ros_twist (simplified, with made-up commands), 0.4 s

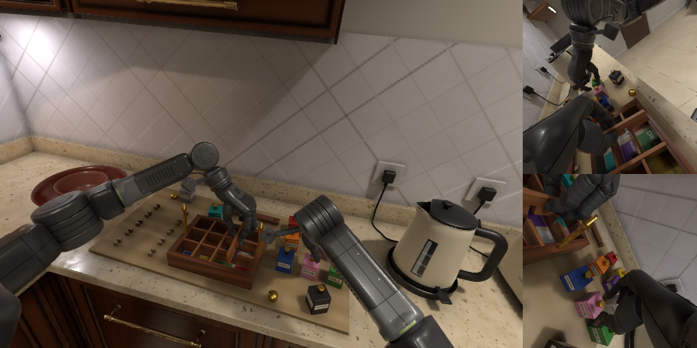R 571 -257 96, 12 -32 -94, 94 34 0, 14, tips 15 26 124, 15 67 126, 6 43 75, -10 40 66, -21 39 60. L 553 -59 103, -9 -5 -99, 1 100 -5, 2, tips 14 -37 124, 20 -54 125, 5 -54 124, -10 -40 66, -22 -39 60. Base. Camera 46 -227 588, 85 20 -49, 28 -96 8

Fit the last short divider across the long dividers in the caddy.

right_twist: {linear: {x: 0.000, y: 0.000, z: 0.000}, angular: {x: 0.00, y: 0.00, z: 0.00}}
right_gripper: {position: 0.014}
right_thumb: {thumb_x: 0.000, thumb_y: 0.000, thumb_z: 0.000}
right_index: {index_x: 0.000, index_y: 0.000, index_z: 0.000}
right_middle: {middle_x: 0.000, middle_y: 0.000, middle_z: 0.000}
right_ring: {ring_x: 0.000, ring_y: 0.000, ring_z: 0.000}
right_little: {little_x: 0.000, little_y: 0.000, little_z: 0.000}
left_twist: {linear: {x: 0.001, y: -0.014, z: -0.018}, angular: {x: 0.00, y: 0.00, z: 0.00}}
left_gripper: {position: 0.000}
left_thumb: {thumb_x: 0.000, thumb_y: 0.000, thumb_z: 0.000}
left_index: {index_x: 0.000, index_y: 0.000, index_z: 0.000}
left_middle: {middle_x: 0.000, middle_y: 0.000, middle_z: 0.000}
left_ring: {ring_x: 0.000, ring_y: 0.000, ring_z: 0.000}
left_little: {little_x: 0.000, little_y: 0.000, little_z: 0.000}
cmd_vel: {linear: {x: 0.000, y: 0.000}, angular: {z: 0.000}}
